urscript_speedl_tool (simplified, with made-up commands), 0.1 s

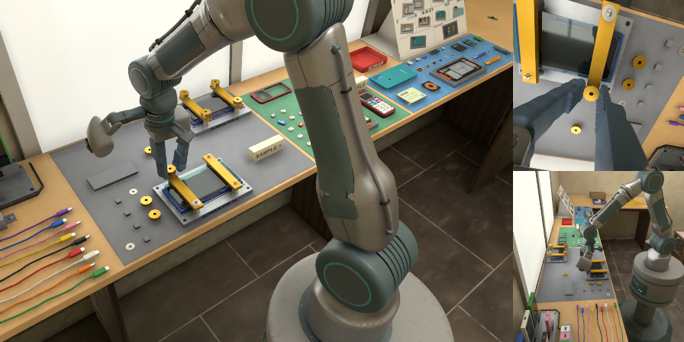R -160 699 736, 0 100 -1, -82 0 -57, 23. Base. Camera 760, 4 68 73, 100 -6 0

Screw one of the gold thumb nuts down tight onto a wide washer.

speedl(in_tool([-0.025, -0.002, 0.000, 0.02, 0.01, 2.22]), a=5)
rq_move(214)
set_base([0.000, 0.000, 0.00])
